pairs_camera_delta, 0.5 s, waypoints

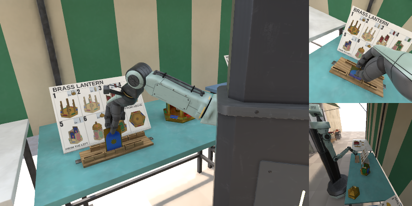R -166 100 766, -18 96 20, -47 -27 84, 0, tips 20 46 148, 30 65 149, 8 64 150, -13 48 75. Base. Camera 1240, -6 -94 -33

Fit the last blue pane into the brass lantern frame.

position x=-1 y=-29 z=-8 thumb thumb_x=+1 thumb_y=+9 thumb_z=-3 index index_x=-1 index_y=-4 index_z=-1 middle middle_x=+0 middle_y=-6 middle_z=-2 ring ring_x=+0 ring_y=+1 ring_z=-6 | base forward=+0 left=+0 turn_left=+0.0
